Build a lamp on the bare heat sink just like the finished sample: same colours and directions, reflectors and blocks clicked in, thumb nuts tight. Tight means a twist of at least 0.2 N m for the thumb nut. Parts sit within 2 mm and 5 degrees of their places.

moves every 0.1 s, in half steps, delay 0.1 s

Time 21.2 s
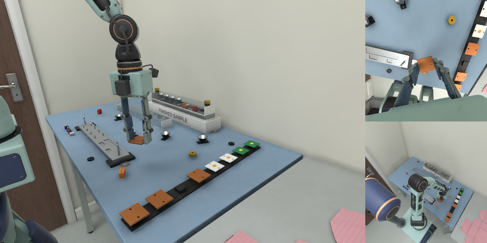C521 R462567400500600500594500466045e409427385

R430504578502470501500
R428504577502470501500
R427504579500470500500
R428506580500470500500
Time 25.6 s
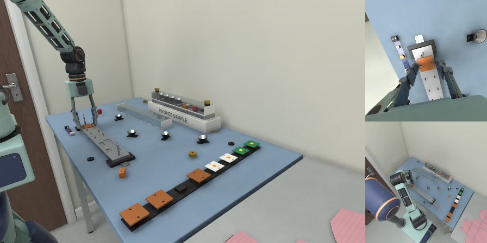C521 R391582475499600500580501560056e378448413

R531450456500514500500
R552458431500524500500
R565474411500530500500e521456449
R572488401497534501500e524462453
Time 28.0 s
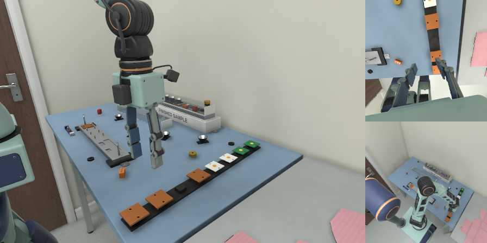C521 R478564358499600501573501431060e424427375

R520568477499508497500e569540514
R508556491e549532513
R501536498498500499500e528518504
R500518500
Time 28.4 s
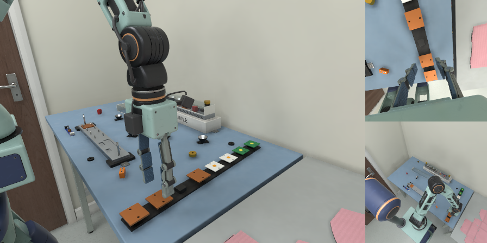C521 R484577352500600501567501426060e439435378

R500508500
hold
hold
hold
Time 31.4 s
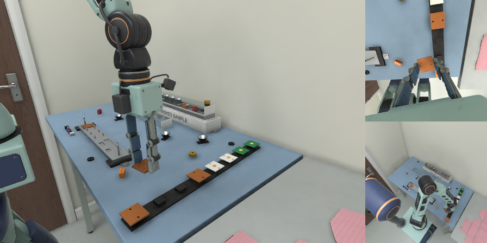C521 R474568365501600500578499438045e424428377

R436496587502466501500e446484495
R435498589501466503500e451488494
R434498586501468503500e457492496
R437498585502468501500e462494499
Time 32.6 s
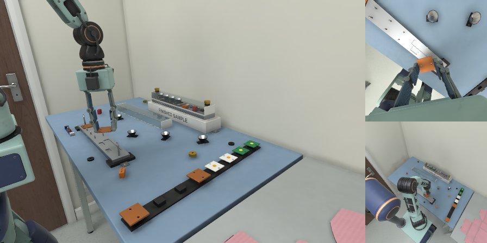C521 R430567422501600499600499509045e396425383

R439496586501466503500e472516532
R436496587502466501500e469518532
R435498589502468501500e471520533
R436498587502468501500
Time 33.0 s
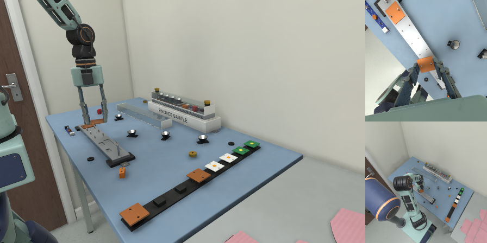C521 R416566441500600499594500534045e389429390

R439500586502468501500
R443510580502470501500
R449524570502474501500
R465540549503482502500
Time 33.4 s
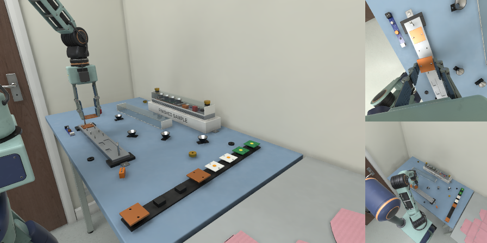C521 R403568459500600499584501555045e384435399

R481552528503490502500
R492548512
R498534503e492518519
R500518500501500498500e491510511
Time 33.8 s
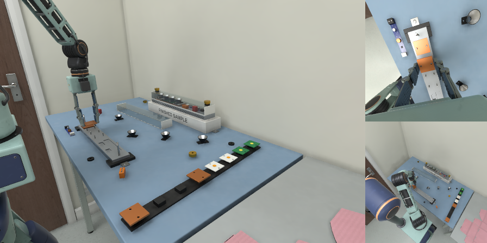C521 R398579465499600500580501560045e382443408

Re498502503
R501500498500500500500
hold
R500500500
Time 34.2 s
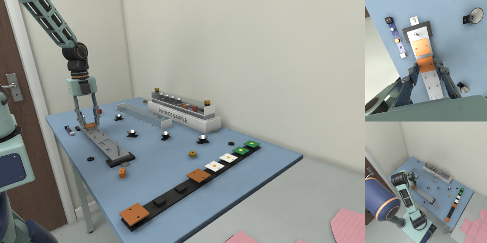C521 R398580465499600500580501560045e382443409

hold
hold
R501504498
R501508498
R500510500
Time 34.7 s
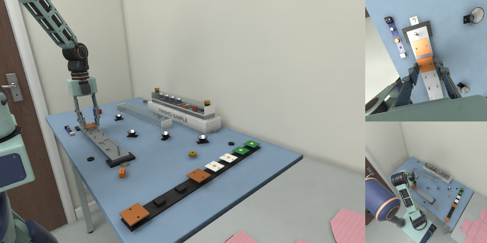C521 R399580465499600500580501560045e382443409

R500510500
hold
hold
hold
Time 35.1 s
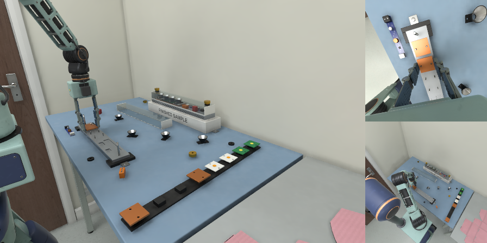C521 R398582465499600500580501560045e382444410

R500504500
R500508500
R500508500
R500504500500500500511
hold
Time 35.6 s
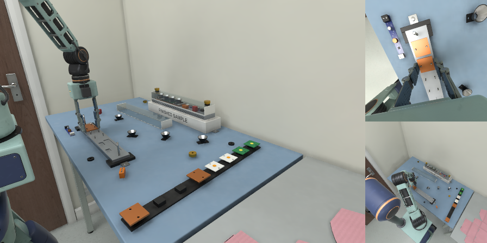C521 R398583465499600500580501560045e382445411

hold
hold
R500498500
R500486500
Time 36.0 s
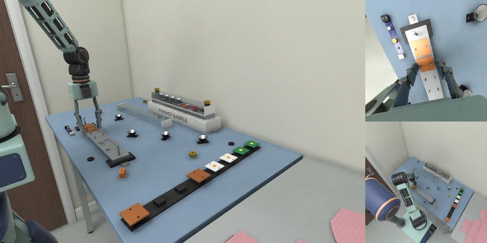C521 R399584465499600500580501560056e382445411

R504474498500500500504
R517460485500506500500
R535456468500514500500
R559466450500524500500e519468464
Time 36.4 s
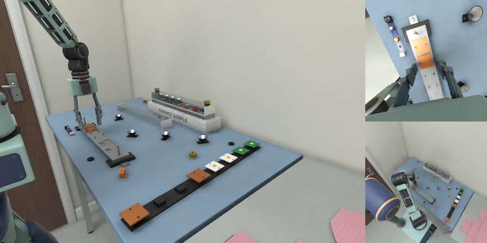C521 R400578463499600500581501559060e383441407

R579482435500530500500e525474469
R589492427500534500500
R592496422497536501500
R592500422497536501500
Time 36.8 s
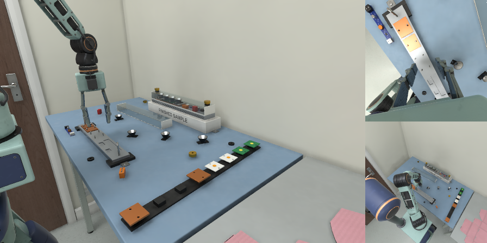C521 R418573448499600501593500537060e392434399

R591500423498536499500
R592500422498538499500e536492485
R590500425498536499500e535496490
R590500425498536499500e540498490
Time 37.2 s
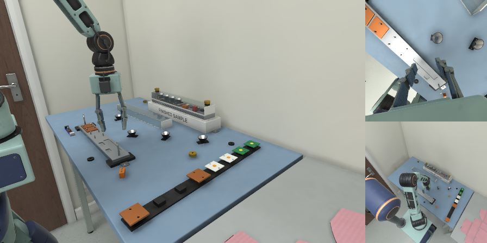C521 R436573433499600500599501513060e399432396

R592500422498536499500e545500494
R591500423500536500500e547502495
R591500423498536499500e547506497
R590500425498536499500e547508497
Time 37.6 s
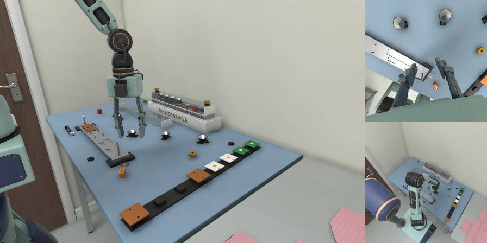C521 R457573416499600501599501485060e409432393

R591500423499536497500e552512498
R591500423499536497500e553516499
R591498423498536499500e558520500
R593498424498536499500e560524499
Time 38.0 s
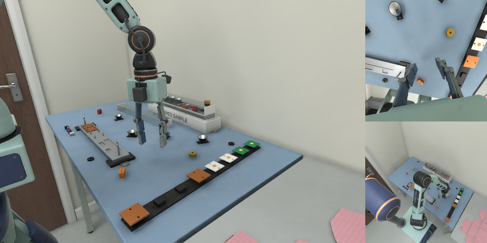C521 R477573399500600501591501459060e421434393

R590498425501536498500e562526497
R587500426501534498500e561528495
R580502433498530499500
R562514450498524499500
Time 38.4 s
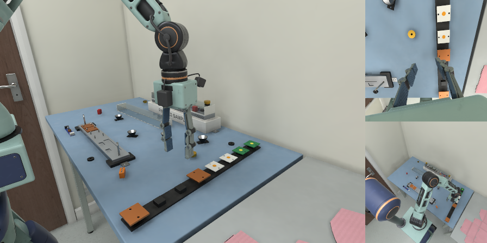C521 R497572382500600501577501436060e435440392

R542528465499518497500
R523532479499510497500
R509528494
R502516501
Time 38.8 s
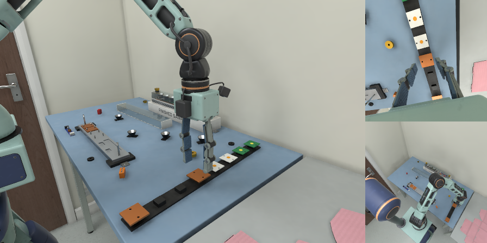C521 R507577374500600501567500426060e445446391

R500506500
R500502500500500500500
hold
hold
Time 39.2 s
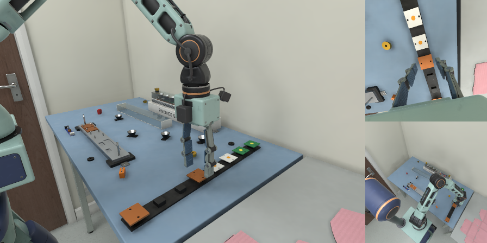C521 R507580374500600500567500426060e446448391

hold
hold
R500510500
R500520500
R500524500
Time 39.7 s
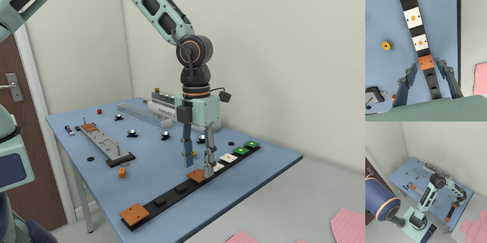C521 R507581374500600500567500426060e447448391

R500520500
R500510500
hold
hold
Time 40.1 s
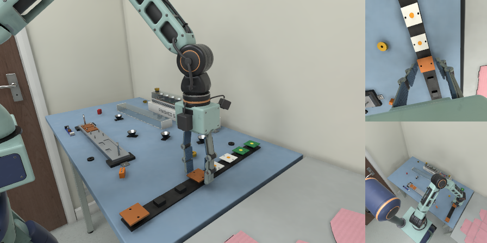C521 R507585374500600500567500426060e449450392

R500500500500500500474
hold
hold
hold
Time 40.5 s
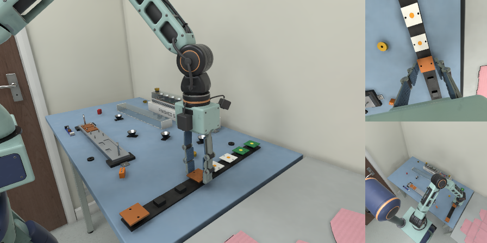C521 R507585374500600500567500426045e449450392

hold
hold
hold
hold
R500486500
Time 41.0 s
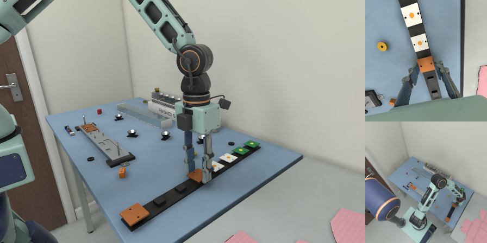C521 R507585374500600500567500426045e449450392

R498470503
R484460513500494500500
R466458526500486500500e452466504
R445466543500476500500e442464508
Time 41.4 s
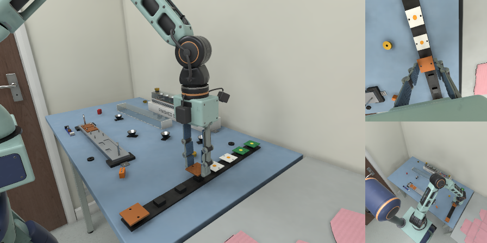C521 R506579375500600501568500427045e445446391

R429478557500470500500e438464507
R421490563499466502500
R417498565499466502500
R418500566499464502500
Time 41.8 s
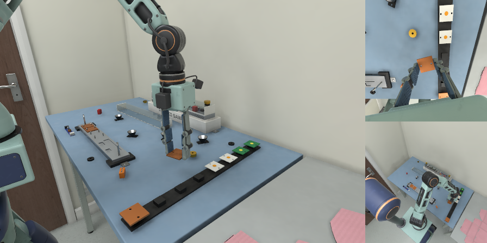C521 R489574388501600500584499446045e428437393

R416498569502464501500
R417498568502466501500
R415498568501464503500e446486503
R416498567499464502500e446490505
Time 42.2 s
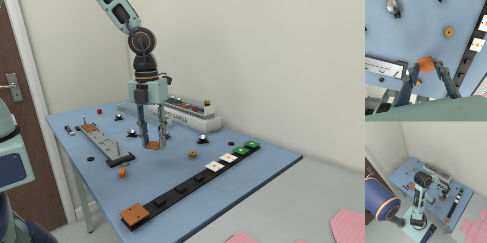C521 R471573403501600500596500470045e416433392

R418498566500464500500e453490503
R418498566502464501500e456492502
R418498566502466501500
R417498568499466502500
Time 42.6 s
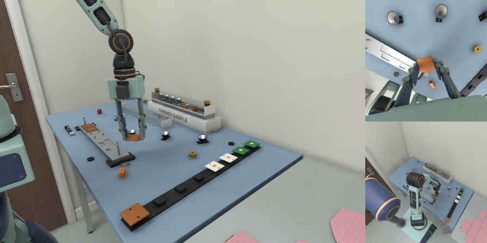C521 R454573416500600500600500495045e408431393

R417498568499464502500
R417498568502464501500
R416498567502464501500
R415498568502464501500e461506512
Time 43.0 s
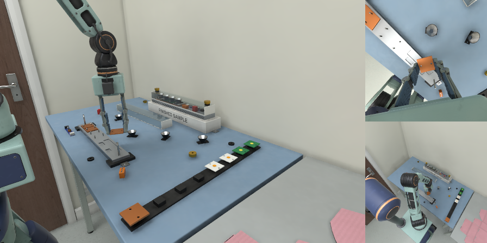C521 R436573431500600500598500521045e399431395

R417498568502464501500e461510515
R417498568502464501500
R423500562500468500500
R437512552500474500500
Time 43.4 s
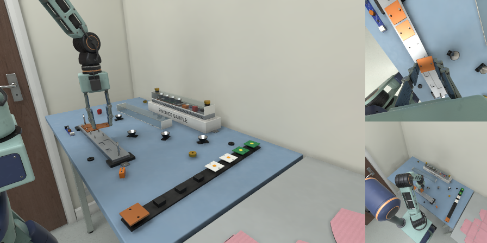C521 R417573446500600500588500547045e390433398

R453526539501480503500
R474532521502488501500
R493526507502496501500
R499516502
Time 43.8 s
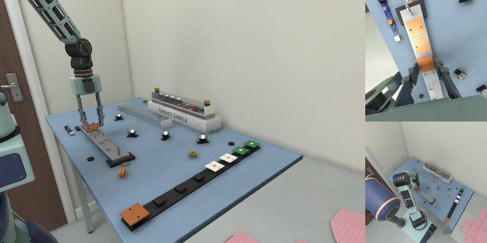C521 R407578454500600499580501561045e387438404

R502508501
R500502500
hold
hold
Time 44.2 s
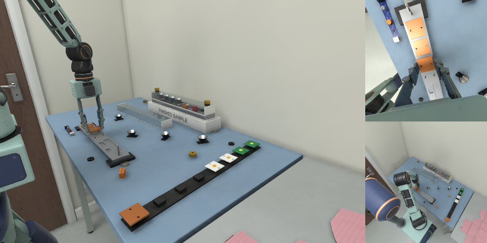C521 R407580455499600500580501560045e387439405

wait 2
R501504498
R501508498
R498510499
R498508499
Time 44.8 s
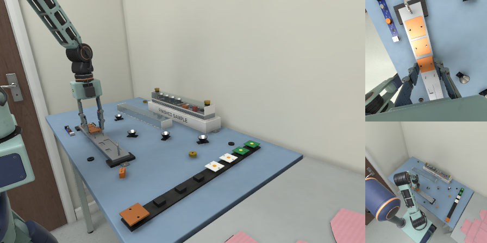C521 R407581454499600500580501560045e387439406

R500504500
hold
hold
R500504500
R500508500
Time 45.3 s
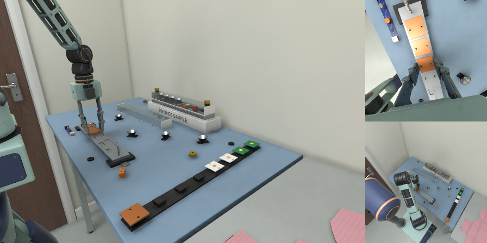C521 R407582454499600500580501560045e387440406

R500508500
R500504500500500500511
R500502500
hold
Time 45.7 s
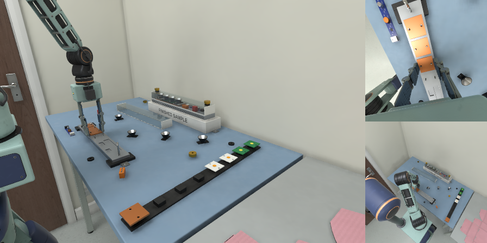C521 R407583454499600500580501560048e388441407

hold
R500498500
R500486500
R501472498
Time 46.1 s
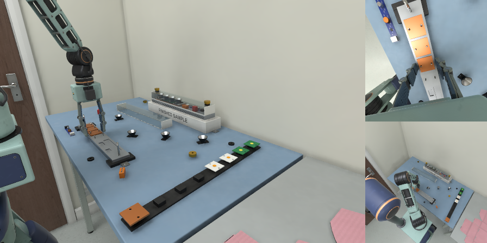C521 R407583454499600500580501560056e387440407

R502450497e489476466
R504432493500502500504
R514434471500512500500
R531448446500522500500
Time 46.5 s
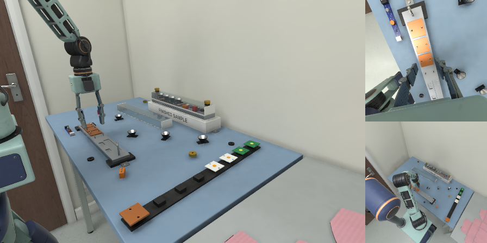C521 R407571453499600501581500559060e387433397

R545468420498530499500
R554484404498536499500
R558498397499538502500
R558506397499538502500
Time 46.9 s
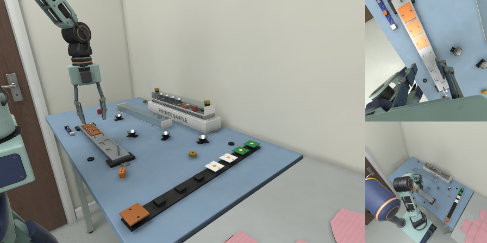C521 R416565438500600501591500541060e390427386

R559510395498540499500e520486465
R559510395498538499500e518488469
R559510395498538499500
R560510398498540499500
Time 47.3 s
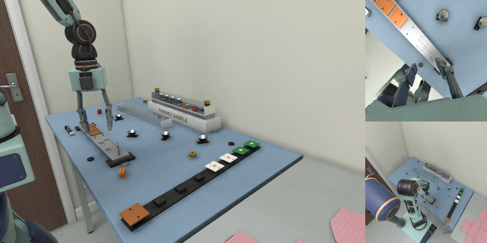C521 R431566412499600501600501510060e398422375

R569510406498540499500
R576510413496538499500
R581510410496538499500
R576508402497538498500
